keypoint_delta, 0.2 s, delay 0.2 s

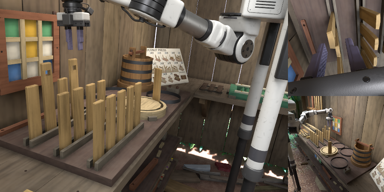R -250 103 899, 8 100 -3, 95 -9 -31, 33. Base. Camera 430, 3 29 96, 100 -10 0

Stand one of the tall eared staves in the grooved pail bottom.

R493518496500501501498501495 B500500500
